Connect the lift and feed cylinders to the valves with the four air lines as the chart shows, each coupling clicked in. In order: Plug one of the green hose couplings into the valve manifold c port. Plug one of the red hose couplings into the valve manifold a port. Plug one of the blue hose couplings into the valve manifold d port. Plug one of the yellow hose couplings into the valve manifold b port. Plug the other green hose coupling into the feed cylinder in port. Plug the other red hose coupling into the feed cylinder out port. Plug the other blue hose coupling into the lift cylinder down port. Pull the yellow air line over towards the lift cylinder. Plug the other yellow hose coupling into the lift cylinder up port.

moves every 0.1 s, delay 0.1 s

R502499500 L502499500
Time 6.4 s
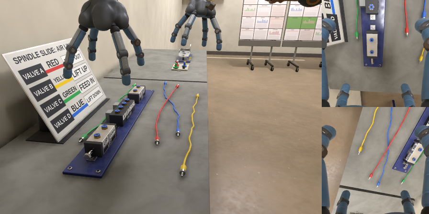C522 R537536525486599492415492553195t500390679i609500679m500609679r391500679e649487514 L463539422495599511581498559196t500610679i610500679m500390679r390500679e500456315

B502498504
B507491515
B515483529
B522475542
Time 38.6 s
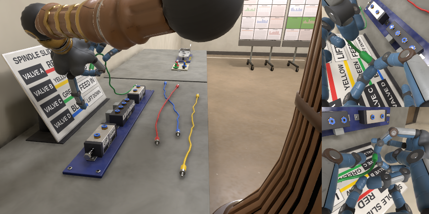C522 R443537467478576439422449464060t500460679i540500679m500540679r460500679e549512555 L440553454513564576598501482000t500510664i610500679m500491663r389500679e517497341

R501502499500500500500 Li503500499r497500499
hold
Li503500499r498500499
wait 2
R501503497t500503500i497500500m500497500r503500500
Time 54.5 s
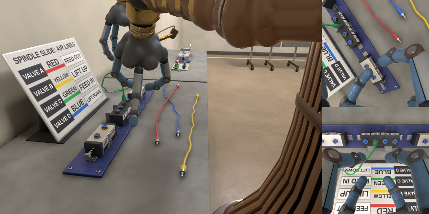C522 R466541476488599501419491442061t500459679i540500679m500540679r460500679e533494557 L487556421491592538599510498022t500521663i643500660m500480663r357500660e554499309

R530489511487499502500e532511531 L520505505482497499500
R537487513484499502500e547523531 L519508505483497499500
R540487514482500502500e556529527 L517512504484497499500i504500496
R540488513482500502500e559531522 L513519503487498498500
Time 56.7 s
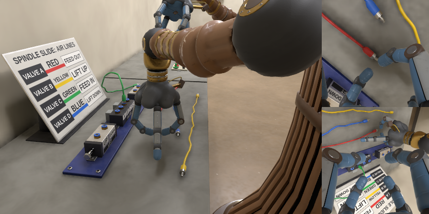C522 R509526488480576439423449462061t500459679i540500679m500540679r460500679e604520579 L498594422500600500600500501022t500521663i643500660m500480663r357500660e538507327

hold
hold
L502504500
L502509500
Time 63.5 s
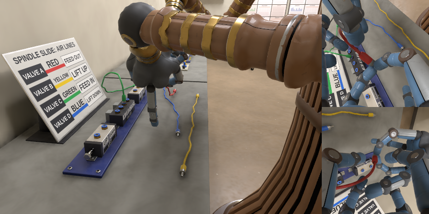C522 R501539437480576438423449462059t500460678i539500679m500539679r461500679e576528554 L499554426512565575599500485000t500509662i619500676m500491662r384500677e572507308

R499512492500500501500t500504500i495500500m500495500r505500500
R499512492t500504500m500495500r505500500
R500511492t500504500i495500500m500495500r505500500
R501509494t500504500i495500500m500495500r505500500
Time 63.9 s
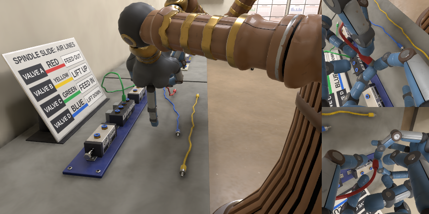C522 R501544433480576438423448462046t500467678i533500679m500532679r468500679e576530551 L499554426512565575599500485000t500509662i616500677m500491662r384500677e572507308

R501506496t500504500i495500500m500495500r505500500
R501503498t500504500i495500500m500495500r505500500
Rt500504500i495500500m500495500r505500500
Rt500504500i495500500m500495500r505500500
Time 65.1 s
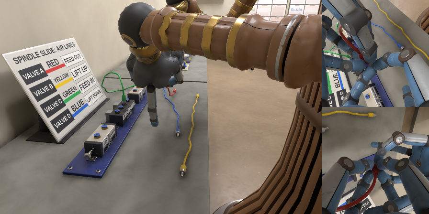C522 R500547431479576438423448462014t500483679i516500679m500517680r484500680e577530550 L499554426512565575599500484000t500509662i616500677m500491662r384500677e573507308

Rt500505500i500500499
Rt500506496i489500493m500488494r513500493
Rt500516488i473500481m500471482r530500481
Rt500525481i461500470m500459469r541499469
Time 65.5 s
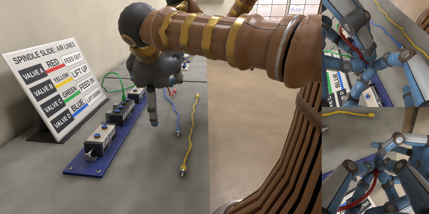C522 R500547431479576438423448462011t500486679i514500679m500517679r485500679e577530550 L499554426512565575599500484000t500509662i616500677m500491662r384500677e572507308

Rt500526480i460501468m500459467r541500467
Rt500526481m499459467r541501467 L501499500
Rt500529479i457501464m499456463r544501463
Rt500528479
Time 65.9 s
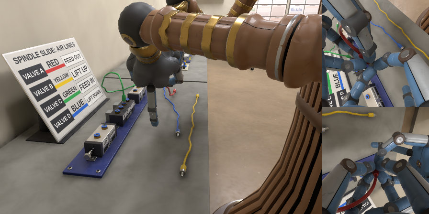C522 R500547431479576438423448462008t500488677i513500678m500515678r486500678e577530550 L499554426512565575599500484000t500509662i616500677m500491662r384500677e572507308

Lt500490492m500516487
Lt500500501m500501500
Lt500501500m500499500
Lt500502500m500498500
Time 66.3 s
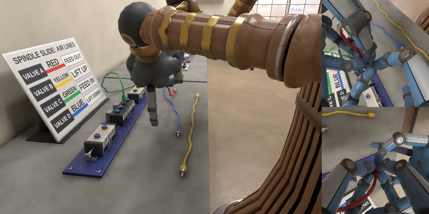C522 R500547431479576438423448462008t500488677i513500678m499515678r486499678e577530550 L499554426512565575599500484000t500510663i616500677m500490663r384500677e572507308

Lt500503499m500497499
Lt500503500m500497500
Ri459498465m505457463r545504462 Lt500508500i512500494m500491500r488500494
Lt500511501i520500489m500489501r480500489
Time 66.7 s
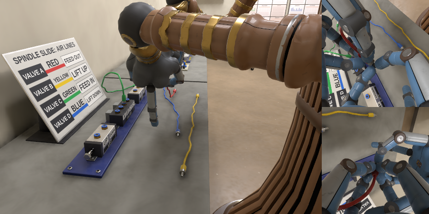C522 R500547431479576438423448462007t500488677i511502677m496514678r485497679e577530550 L499554426512565575599500485008t500514662i618500676m500486662r382500676e573507308

Ri460497466r545506462 Li520500488r480500488
Li516500489r483500488
Li506500495r488500491
Rt499527479i460496466m507456463r545507462 Li509500493m500499500r492500493
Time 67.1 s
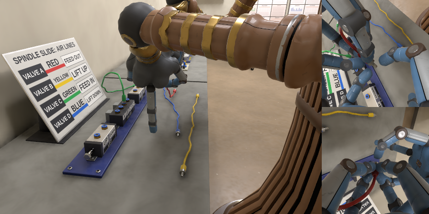C522 R500547431479576438423448462007t500488677i512502677m496515678r485497679e577530550 L499554426512565575599500485026t500523663i636500666m500477663r359500661e573507308

L501499500i510500492r496500496
L501499496i513500489r498500498
L500499490i513500489
R501500500500500500500t499527480i460495466m508456463r545508462 L498499483i512500490e504494494
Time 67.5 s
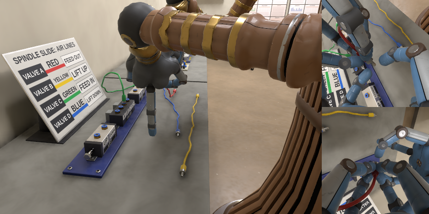C522 R500546431479576438423448462007t500488677i512502677m496515678r485498679e576530550 L499554423512565575599500485027t500523663i642500661m500477663r354500657e573506307

Rt499527480 L497496476i511501490e506491491
Rt499527480 L496492469e507490490
R500500502501500500500t499527480 L495487466501500500500i498500502e507489489
R496500505503500500500t498527480r545509462 L492482465i495500505
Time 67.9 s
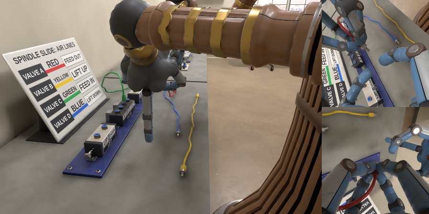C522 R500547431480576439423449462007t500488677i512502677m497515678r485498679e576530550 L497551410511564576599500485027t500523663i652500652m500477663r354500657e577501302

R490501509506500499500t498527480i460494466m508456462 L486482469502499501500
R483502513510500498500t498527480m509456462 L477487477503498502500i497500503
R477502516513500497500t498527480r545509461e455475503 L467495487505497504500
R472502519516500497500t498527480 L459501497507497506500
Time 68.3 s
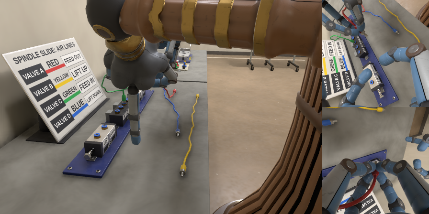C522 R493548436482585450422457455007t500488677i512501677m498515678r486499678e563524551 L486545400507561579599504488027t500523663i647500657m500477663r354500657e576500301

R470503521517500497500t498527480 L458505502507496506500
R470503520517500496500t498527480 L462506503506495506500e482512515
R471502520518500497500t498527480r545508461 L470505503505496505500
R471502520518500497500t498527480 L481502502503497504500
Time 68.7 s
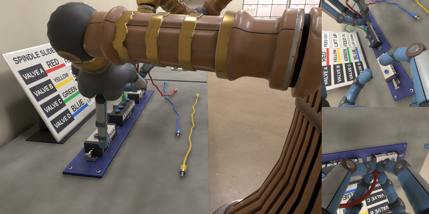C522 R480550445487595471420472447007t500488677i513500678m499515678r486500678e547513550 L470547400500554584599512493027t500523663i646500657m500477663r354500657e570504306

R471503519517500497500t498527480r545508461 L491501502
R473506518515500498500t498527480e467471485 L497500502
R476513516513500498500t498527480 L500499502500499501500
R480521513509500499500t498527480
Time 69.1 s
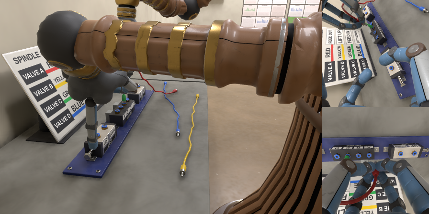C522 R467554454492600497419492442007t500488677i513500678m500515678r486500678e529498543 L466548400496552585599515495027t500523663i646500657m500477663r354500657e568506309

R486526508505500500500t498527480
R492530504t498527480i458497465m504455462
R496529502501500501500t498527480
R498523502t498527480i458498465r544506462
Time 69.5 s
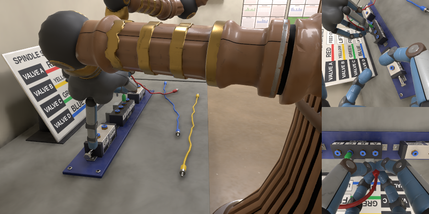C522 R461567456493600502419495441007t500488677i513499678m502515678r487501678e529500539 L466548401496552585599515495027t500523663i646500657m500477663r354500657e568506309

R500516501t498527481e501502497
R502510501t498527481
R502505501t498527480i458499465m502455461
Rt498527480
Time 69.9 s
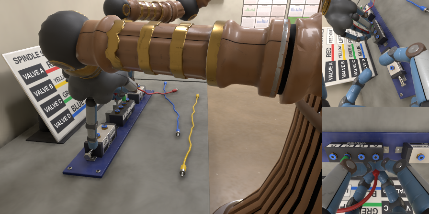C522 R461572456493600502419495441008t500488677i513499678m502515678r486501678e530501539 L466548401496552585599515495027t500523663i646500657m500477663r354500657e568506309

Rt498527480
Rt498527480
Rt498527480
Rt498527480r544505462
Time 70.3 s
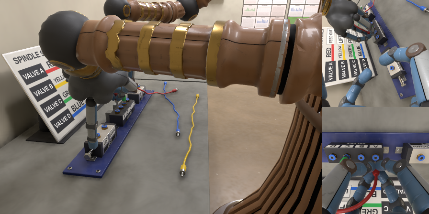C522 R461572456492600502419495441008t500488677i513499678m502515678r486501678e530501539 L466548401496552585599515495027t500523663i646500657m500477663r354500657e568506309

Rt498527480m501455461
R501500501t498527480i458500465
R501502501t498527480
R502504501499500501500t498527481
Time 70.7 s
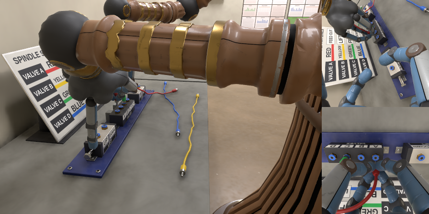C522 R461573456492600502419495441008t500488677i513499678m501515678r486501678e530501539 L466548401496552585599515495027t500523663i646500657m500477663r354500657e568506309

R502506502499500502500t498527481
R502507502499500502500t498527481
R502507501t498527481
R502507501t500528478i457501463m499456463r544499463
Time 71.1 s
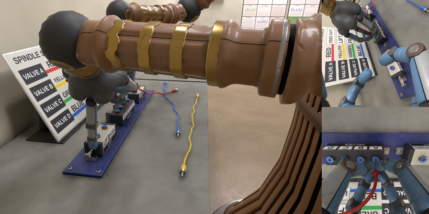C522 R461576457490600500419492441008t500488677i513499678m501515678r486501678e532503539 L466548401496552585599515495027t500523663i646500657m500477663r354500657e568506309

R502507501
R501506500
R501504500
hold
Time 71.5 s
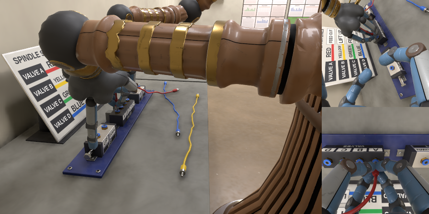C522 R461578456490600500419492441007t500488677i513501678m499515678r486499678e533504539 L466548400496552585599515495027t500523663i646500657m500477663r354500657e568506309

hold
R501505501
R501509501
R502511501
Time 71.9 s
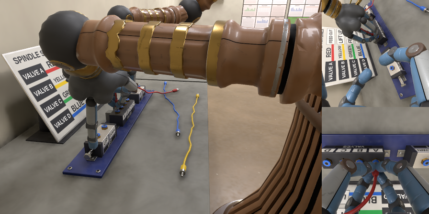C522 R461580457490600500419492441007t500488677i512502677m497515678r486498678e533505539 L466548401496552585599515495027t500523663i646500657m500477663r354500657e568506309

R502512501
hold
R501511501
R501507501
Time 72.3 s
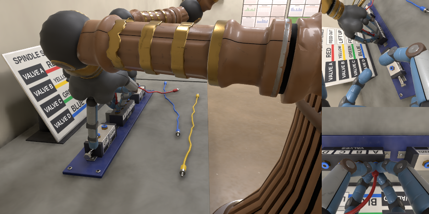C522 R461581456490599500419492441007t500488676i512502677m497515678r486498678e533505538 L466548401496552585599515495027t500523663i646500657m500477663r354500657e568506309

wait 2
R501502501
R501498501
R501498501
hold
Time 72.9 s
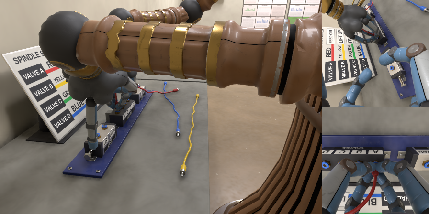C522 R461581456490600500419492441007t500488676i512502677m497515678r486498678e533505538 L466548401496552585599515495027t500523663i646500657m500477663r354500657e568506309

hold
hold
hold
R501498501
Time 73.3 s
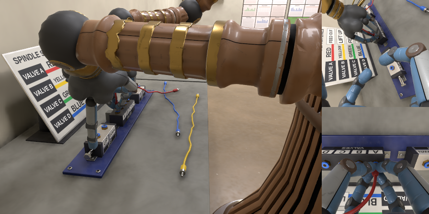C522 R461581456490600500419492441007t500488676i512502677m497515678r486498678e533505538 L466548401496552585599515495027t500523663i646500657m500477663r354500657e568506309

R501497501
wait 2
Rt500523483i464498470m503461469r539502468
R501498501t500504494i487498488m503484486r516502486
Rt500483500i517498499m503514498r486502498
Rt500476502i528498502m503525501r475503501
Rt500473504i530499504m503529503r471503503
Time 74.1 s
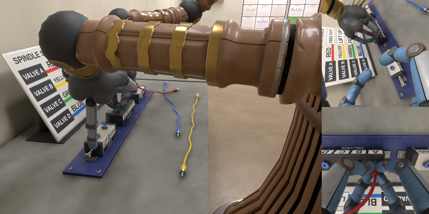C522 R461581456490600500419492441011t500484675i515501675m498515676r484497676e533505538 L466548401496552585599515495027t500523663i646500657m500477663r354500657e568506309

Rt500484503i519500503m501519503r481501503
R502496501t500495501i506500501m500506501r494500501e496496500
R501490501e495494501
R501481501i498500500e494492502
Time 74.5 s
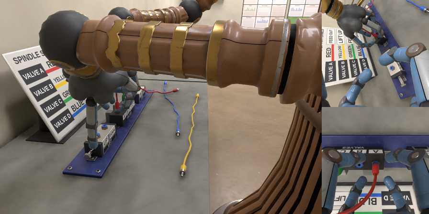C522 R461579457490599500419492441062t500459679i541500679m500541679r459500679e532504539 L466548401496552585599515495027t500523663i646500657m500477663r354500657e568506309

R501473500i499500500r501500500
R501464501
R501457501
R501453501e487482503
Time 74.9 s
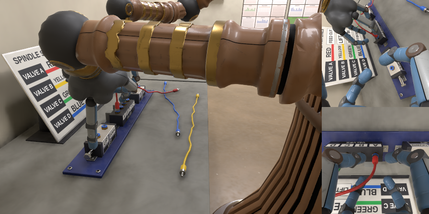C522 R461569457490599500419492441061t500460679i540500679m500540679r460500679e531501541 L466548401496552585599515495027t500523663i646500657m500477663r354500657e568506309

R501453501e486480502
R500456501e487481501
R501463501e488484499
R502473500
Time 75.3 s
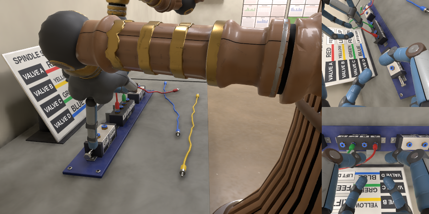C522 R461547457490599500419492441061t500460679i540500679m500540679r460500679e525492543 L466548401496552585599515495027t500523663i646500657m500477663r354500657e568506309

R501483500
R501492501
hold
hold
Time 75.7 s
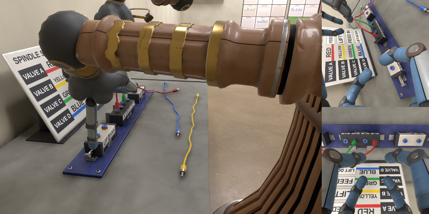C522 R461541456490600500419492441061t500460679i540500679m500540679r460500679e524490543 L466548401496552585599515495027t500523663i646500657m500477663r354500657e568506309

hold
hold
hold
R502500501
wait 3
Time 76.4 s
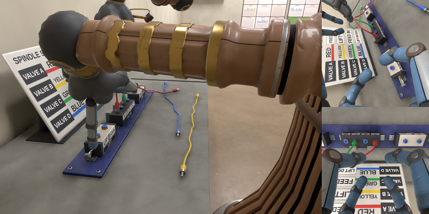C522 R461541457490600500419492441061t500460679i540500679m500540679r460500679e524491543 L466548401496552585599515495027t500523663i646500657m500477663r354500657e568506309

Rt500497501i505500502m500503501r495500502
Rt500480505i522500505m500520505r478500505
Rt500455506i571500499m500545506r429500499
Rt500443500i583500488m500558500r417500488
Rt500454495i571500481m500550495r430500481
Rt500472494i537500483r463500483
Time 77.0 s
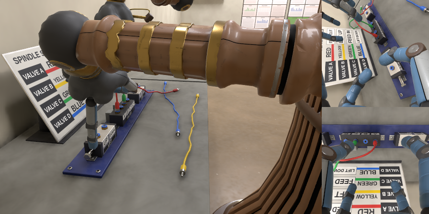C522 R461541457490600500419492441161t500409684i612500678m500589684r388500678e524491543 L466548401496552585599515495027t500523663i646500657m500477663r354500657e568506309

Rt500486496i516500490r483500489
Ri508500493r486500489
Rt500498499i509500493m500502499
Rt500501500
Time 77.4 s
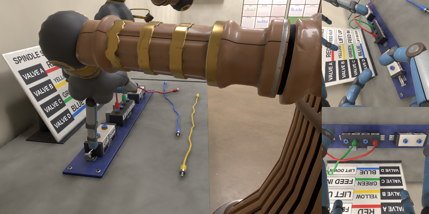C522 R461541457490600500419492441195t500389679i635500667m500609679r359500662e524491543 L466548401496552585599515495027t500523663i646500657m500477663r354500657e568506309

Lt500507505i496500503m500492506r503500503
Ri505500496 Lt500529516i486500511m500469517r513500511
Ri504500496 Lt500556518i474500516m500442519r526500517
Lt500570511i470500517m500427510r532500518
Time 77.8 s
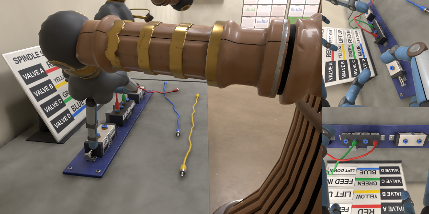C522 R461541457490600500419492441195t500390679i643500660m500610679r355500658e524491543 L466548401496552585599515495062t500541675i638500664m500459675r361500663e568506309

Ri504500497 Lt500556501i476500512r525500512
Ri505500496 Lt500533496m500466495r513500505
Ri503500497 Li495500502
hold
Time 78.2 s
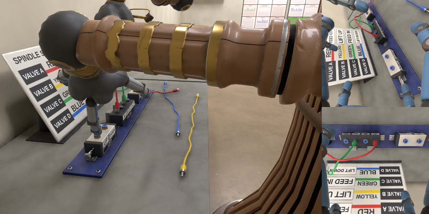C522 R461541457490600500419492441195t500390679i645500658m500610679r355500658e524491543 L466548401496552585599515495190t500606681i611500678m500396681r389500678e568506309

Ri501500499
Rt500503500i502500498m500497500 Lt500494500i498500500m500502500r503500500
R504500504500501501500t500509500m500492500 Lt500486500i492500500m500508500r508500500
R507501509499503503500t500512500m500488500 Lt500488500i488500500m500512500r512500500
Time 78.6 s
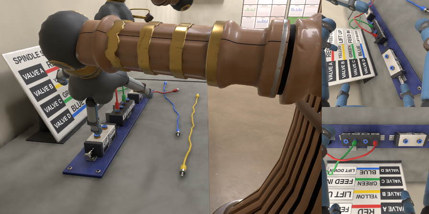C522 R461541457490600500419492442195t500392679i644500660m500608679r355500658e524491543 L466548401496552585599515495195t500606679i608500679m500392679r392500679e568506309

R512502517498507505500t500511500m500488500 Lt500492500i489500500m500511500r512500500
R516504525498510506500t500508500m500488500 Lt500495500i489500500m500511500r512500500
R520505532498512507500t500506500m500488500e529519528 Lt500496500i489500500m500511500r512500500
R523506535498513508500t500505500m500488500e536521530 Lt500496500i489500500m500511500r512500500
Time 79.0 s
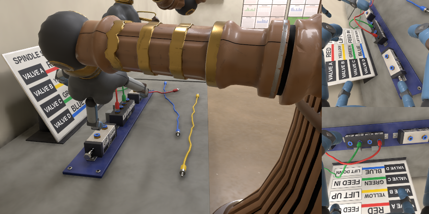C522 R465542463483599499415485450170t500405679i643500660m500594679r355500658e531496550 L466548401496552585599515495171t500595679i595500679m500405679r406500679e568506309

R524506536497514509500t500506500m500488500e541523529 Lt500495500i489500500m500511500r512500500
R524507536497514509500t500507500m500488500 Lt500493500i489500500m500511500r512500500
R524507536498514509500t500508500m500488500 Lt500492500i489500500m500511500r512500500
R523507536498514508500t500508500m500488500 Lt500491500i489500500m500512500r512500500
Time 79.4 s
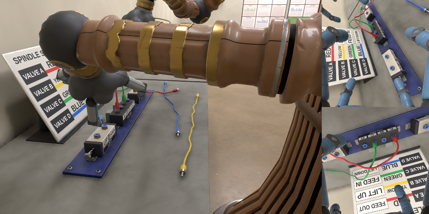C522 R476545481468595500409469472145t500414679i643500661m500578679r355500658e555510566 L466548401496552585599515495147t500587679i580500679m500420679r422500679e568506309

R523507536498514508500t500508500m500488500e548517520 Lt500491500i489500500m500512500r512500500
R524507537498514509500t500508500m500488500e549513519 Lt500491500i488500500m500512500r512500500
R524506537498514509500t500509500m500488500e551512517 Lt500491500i488500500m500512500r512500500
R523506536498514507500t500509500m500488500e549509515 Lt500491500i488500500m500512500r512500500
